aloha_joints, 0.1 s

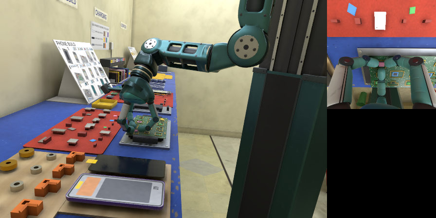R joints 49 -7 98 40 -88 95, 304 -149 23, 0 0 -100, -81 -59 0, 16, tips 0 -16 136, 14 8 136, -14 8 136. Torso joints 813. Base. Camera 474 456 262, -38 -89 -25, -93 37 9
[0.855, -0.127, 1.716, 0.698, -1.532, 1.652, 0.11, 0.000, -0.016, 0.136, 0.014, 0.008, 0.136, -0.014, 0.008, 0.136, 0.813, 0.000, 0.000, 0.000]

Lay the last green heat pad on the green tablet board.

[0.857, -0.111, 1.735, 0.698, -1.559, 1.673, 0.11, 0.000, -0.016, 0.136, 0.013, 0.007, 0.136, -0.014, 0.008, 0.136, 0.813, 0.000, 0.000, 0.000]
